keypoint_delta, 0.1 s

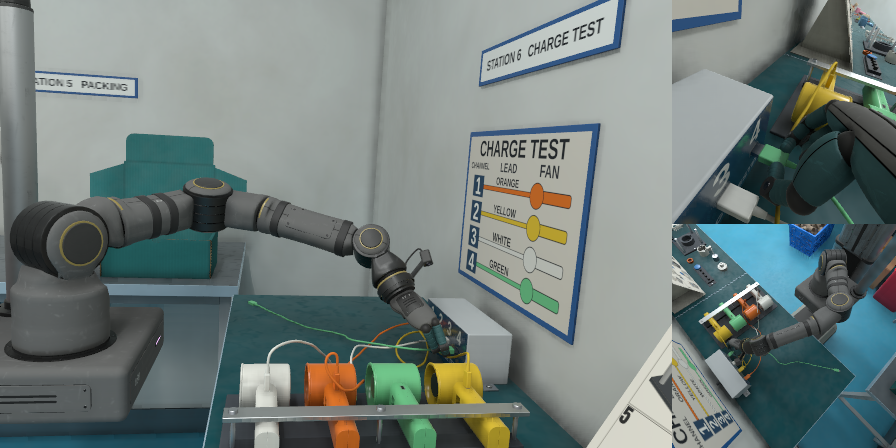R 192 316 806, 52 85 6, 11 -1 -99, 6, tips 15 26 90, 15 50 92, 6 38 52. Base. Camera 356, 1 14 99, 100 -5 0

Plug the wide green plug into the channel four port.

R504500501501500495500500506t500505498i501494497m500500500 B500500500
